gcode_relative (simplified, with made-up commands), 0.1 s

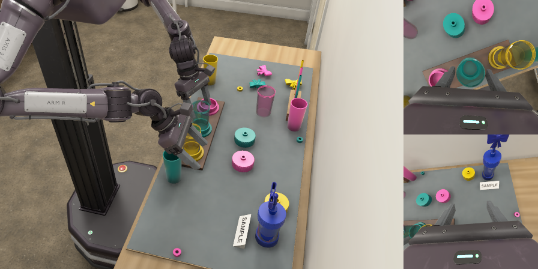R 430 -272 1002, 65 3 -76, 2 -100 -3, 76. L 365 -2 920, 31 -14 -94, -42 -91 0, 73. Base. Camera 614 -995 1823, -17 69 -71, 97 24 1

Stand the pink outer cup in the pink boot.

T1 G91 G1 X-18.9 Y8.5 Z-3.1 A0.2 B-1.5 C3.3 S75.7
T2 G91 G1 X0.6 Y0.1 Z4.8
